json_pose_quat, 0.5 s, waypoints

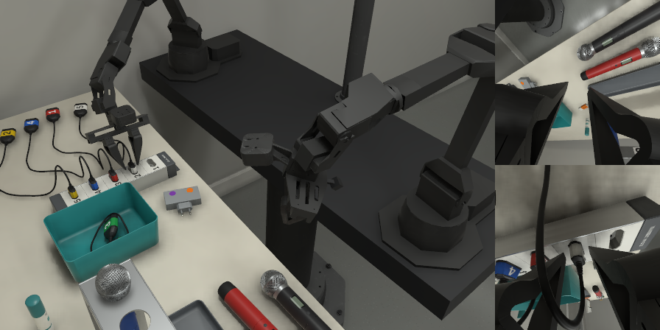R 465 -109 60, 4 50 -87, -100 7 -1, 31. L 393 373 226, 14 -26 -95, 72 69 -8, 26. Camera 800 783 812, -47 -60 -64, -78 62 0
{"right": {"position": [0.465, -0.109, 0.060], "rotation": [0.193, -0.661, 0.705, 0.173], "gripper": 0.031}, "left": {"position": [0.393, 0.373, 0.226], "rotation": [0.118, 0.385, 0.911, -0.093], "gripper": 0.026}}

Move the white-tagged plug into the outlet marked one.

{"right": {"position": [0.465, -0.107, 0.060], "rotation": [0.189, -0.660, 0.706, 0.176], "gripper": 0.008}}
